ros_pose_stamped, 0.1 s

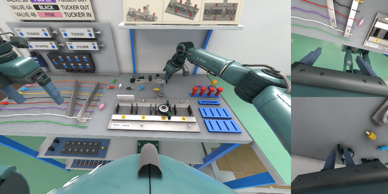R 665 -117 37, 26 23 -94, -67 74 0, 26. L 316 325 188, 0 0 -100, 0 -100 0, 110. Base. Head 2 44. Camera 111 2 406, 72 2 -70, 3 -100 0
right_pose: {position: {x: 0.6649, y: -0.1173, z: 0.0373}, orientation: {x: -0.352, y: 0.919, z: 0.063, w: 0.164}}
right_gripper: {position: 0.0259}
left_pose: {position: {x: 0.3158, y: 0.3253, z: 0.1879}, orientation: {x: 1.000, y: 0.000, z: -0.002, w: 0.001}}
left_gripper: {position: 0.1100}
base: {forward: 0.0000, left: 0.0000, turn_left: 0.000}
head: {pan: 0.030, tilt: 0.772}

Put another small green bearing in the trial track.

right_pose: {position: {x: 0.6648, y: -0.1171, z: 0.0249}, orientation: {x: -0.352, y: 0.919, z: 0.063, w: 0.164}}
left_pose: {position: {x: 0.3157, y: 0.3253, z: 0.1879}, orientation: {x: 1.000, y: 0.000, z: -0.001, w: 0.001}}
